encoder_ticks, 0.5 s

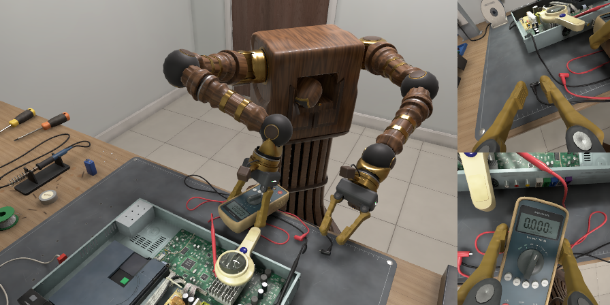R joints -59 137 -128 97 86 82 114, 530 -348 42, 18 -38 -91, -91 -42 0, 88. L joints 95 -3 69 56 104 15 2, 648 -180 43, 50 -72 -49, -82 -57 1, 24. Torso joints 210. Camera 1121 -504 644, -80 16 -58, 22 97 -3
1381,3601,597,3151,3031,2979,3341,88,3134,2016,2837,2684,3233,2214,2073,24,210

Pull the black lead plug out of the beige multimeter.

1498,3475,587,3161,3034,3033,3161,79,3348,2158,2714,2960,3201,2153,2270,24,211
